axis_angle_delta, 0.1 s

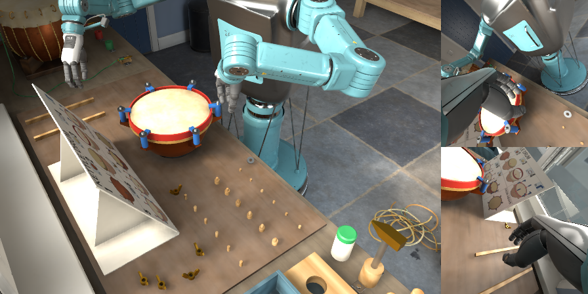R 623 -236 151, -1 0 -100, 81 59 -1, 32, tips 15 23 124, 23 70 126, 6 70 125. L 456 234 212, 0 -2 -100, 46 89 -2, 28, tips 15 -25 124, 24 -68 125, 6 -68 125. Base. Camera 1046 800 790, -52 -53 -67, -71 71 -1

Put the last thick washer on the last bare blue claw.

right position: 3.5 2.8 -1.7; rotation: 0.00 -0.11 -0.99 6.5; gripper: 2.7; thumb: 0.0 0.5 -0.1; index: 0.0 -0.4 -0.1; middle: 0.0 -0.1 -0.1
left position: 2.0 4.3 -1.1; rotation: 0.07 0.00 1.00 9.5; gripper: 2.8; thumb: 0.0 0.1 0.0; index: 0.0 0.0 0.0; middle: 0.0 0.1 0.0
base: 0.0 0.0 0.0
